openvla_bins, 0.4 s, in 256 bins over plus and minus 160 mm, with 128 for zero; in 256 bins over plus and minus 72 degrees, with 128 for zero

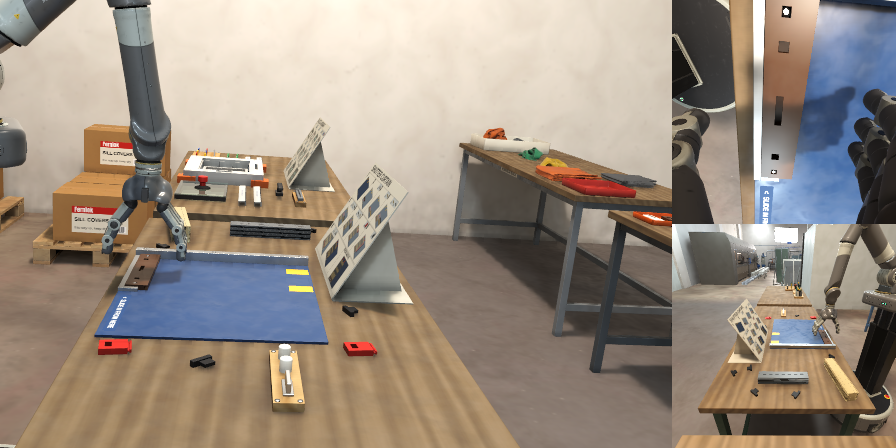R -450 54 1670, -9 97 22, 98 6 17, 147, tips 0 -87 176, 30 84 179, 0 83 179, -30 84 179. Base. Camera 541, 9 -97 -23

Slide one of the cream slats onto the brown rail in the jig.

127 109 175 132 80 117 194 128 134 129 128 117 128 128 116 128 128 117 128 128 128 128
